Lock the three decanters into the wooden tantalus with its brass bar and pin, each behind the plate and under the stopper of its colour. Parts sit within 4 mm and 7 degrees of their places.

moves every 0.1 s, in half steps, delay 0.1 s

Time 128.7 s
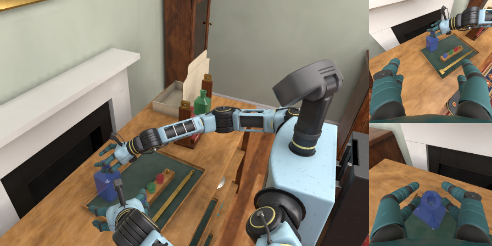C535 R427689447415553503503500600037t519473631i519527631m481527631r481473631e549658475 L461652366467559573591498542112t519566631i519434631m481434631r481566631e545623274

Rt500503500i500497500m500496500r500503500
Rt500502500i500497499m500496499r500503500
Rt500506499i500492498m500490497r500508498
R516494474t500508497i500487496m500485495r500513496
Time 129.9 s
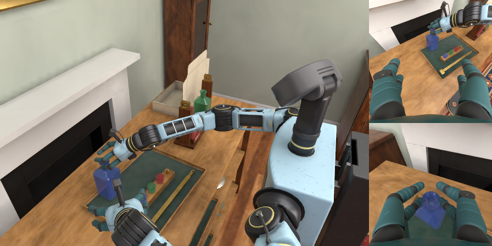C535 R426685447415553503504501600021t519481631i519519631m481522632r481477632e549656476 L461653366467559573591498542112t519566631i519434631m481434631r481566631e545623274

R520468472m500493498r500506498
Rr500507498
Rm500492498r500507498
R518490475m500491497r500508498
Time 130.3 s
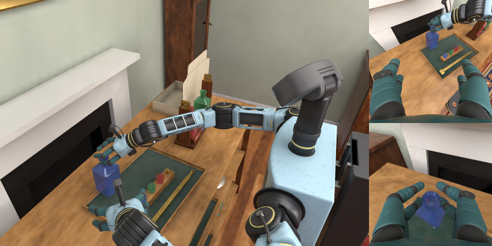C535 R426681447415553502503501600021t519481631i519519631m481522632r481478632e548654476 L461652366467559573591498542112t519566631i519434631m481434631r481566631e545623274

Rr500508497
Rm500490497r500509497
Rm500490497
Rm500490496r500510497
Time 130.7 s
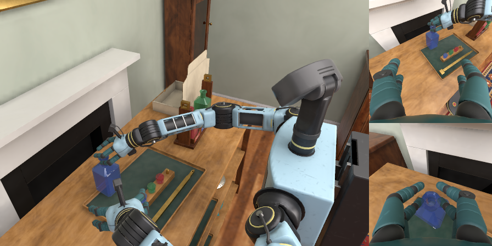C535 R426681448415553503504501600021t519481631i519519631m481522632r481478632e548654476 L461652366467559573591498542112t519566631i519434631m481434631r481566631e545623274

Rm500489496
Rr500511496
Rm500488496
Rr500512496
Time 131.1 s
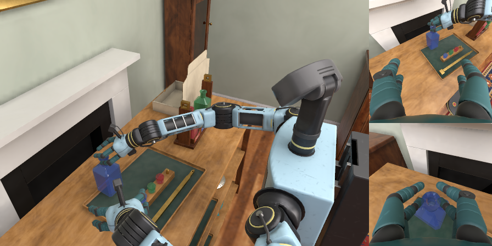C535 R426681447415553503504501600021t519481631i519519631m481522632r481479632e548654476 L461652366467559573591498542112t519566631i519434631m481434631r481566631e545623274

Rm500487496
Rr500512496
Rm500486495
Rr500513496
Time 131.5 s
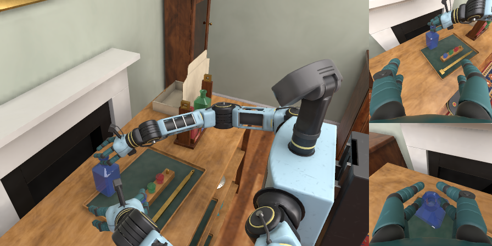C535 R426681447415553503504501600021t519481631i519519631m481522632r481479631e548654476 L461652366467559573591498542112t519566631i519434631m481434631r481566631e545623274

hold
Rm500485495r500514496
hold
R520488475m500484494
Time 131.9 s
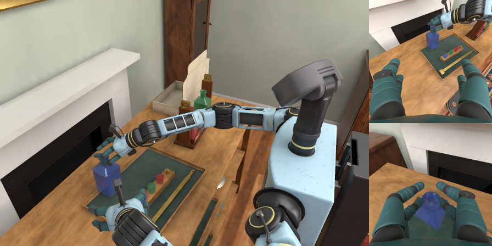C535 R426681447415553503504501600021t519481631i519519631m481521632r481479631e548654476 L461652366467559573591498542112t519566631i519434631m481434631r481566631e545623274

R521484481r500515495
R527478492
R531468505m500483494
R539456520501496501500r500516495 L513500495
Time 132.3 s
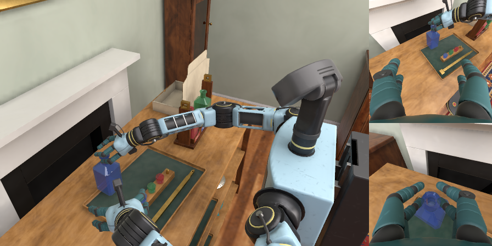C535 R427680449415553503504501600021t519481631i519519631m481521631r481479631e549654477 L461652366467559574591498542112t519566631i519434631m481434631r481566631e545623274

R545442537
R554430551m500482494
R561420566r500517494
R566412576m500482493
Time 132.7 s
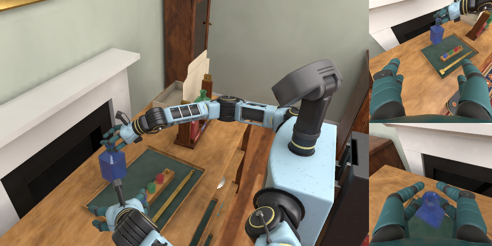C535 R432672459415553504504500600021t519481631i519519631m481521631r481479631e553651485 L461652366467559574591498542112t519566631i519434631m481434631r481566631e545623274

R568406583499496499500m500481493
R571406586
R572404587r500518494
R573406588501494499500
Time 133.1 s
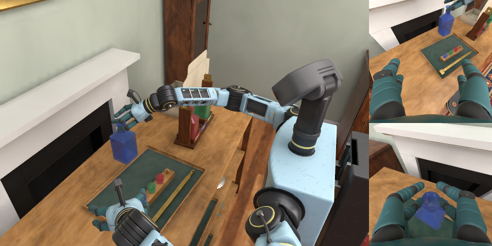C535 R441658474415553503504501600021t519481631i519519631m481521631r481479631e562646496 L461652366467559574591498542112t519566631i519434631m481434631r481566631e545623274

R576406588500492500500m500480493
R579408591500492500500m500480492
R582410591500492500500r500519493
R586412589500490500500
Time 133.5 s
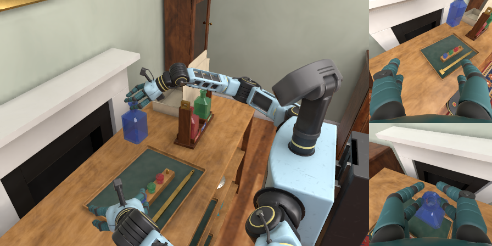C535 R452644490415553501502501600021t519481631i519519631m481521631r481480631e573642504 L461652366467559574591498542112t519566631i519434631m481434631r481566631e545623273

R590414588501488501500m500479492
R593418588501488501500
R596420588500486500500
R599426590500486500500r500519493
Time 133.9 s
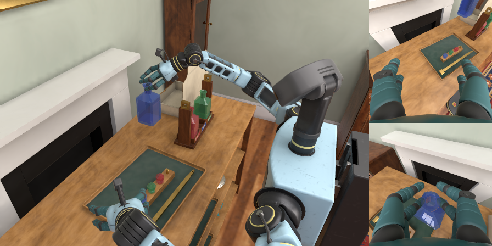C535 R466631505415553497496500600021t519481631i519519631m481520631r481480631e584638510 L461652366467559574591498542112t519566631i519434631m481434631r481566631e545623274

R602432590499486501500
R605440593499486501500m500479491
R608450596499486501500
R608462599499488501500
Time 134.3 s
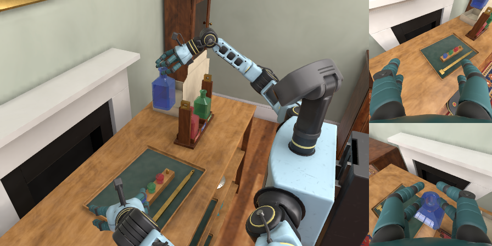C535 R481621519416553490489500599021t519481631i519519631m481520631r481480631e594637512 L461652366467559574591498542112t519566631i519434631m481434631r481566631e545623274

R605478601499490501500
R602498602500492500500m500479491
R598518600
R594538599
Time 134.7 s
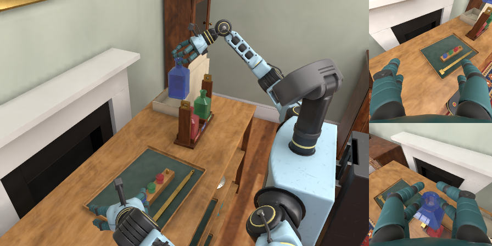C535 R497619535416553486483500599021t519481631i519519631m481520631r481480631e602636513 L461652366467559573591498542112t519566631i519434631m481434631r481566631e545623274

R586558595499500501500
R578576587m500478491r500520493
R569594578499502501500
R560608567
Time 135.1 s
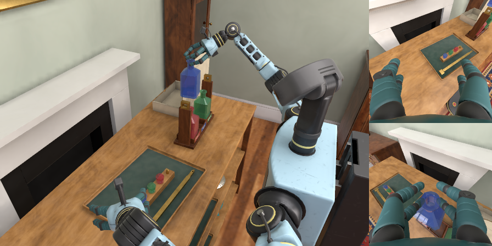C535 R510628551416553485482500598021t519481631i519519631m481520631r481480631e610639514 L461652366467559573591499542112t519566631i519434631m481434631r481566631e545623274

R553618555500504500500
R545628542
R538634533
R532634522r500520492
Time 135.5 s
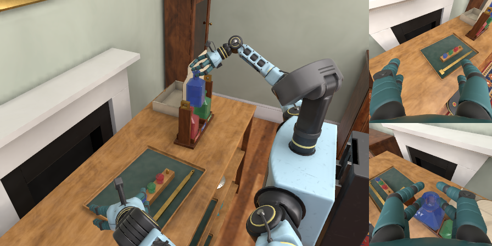C535 R517647560416552485483501599021t519481631i519519631m481520631r481480631e618643513 L461652366467559573591499542112t519566631i519434631m481434631r481566631e545623274

R526626513
R521610506
R518590501501502501500
R516570498
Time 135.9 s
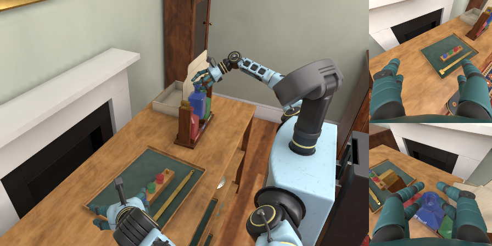C535 R519667564416553485483501599021t519481631i519519631m481520631r481480631e622646512 L461652367467559573591499542112t519566631i519434631m481434631r481566631e545623274

R515550495
R514530494m500477491
hold
Rr500521492
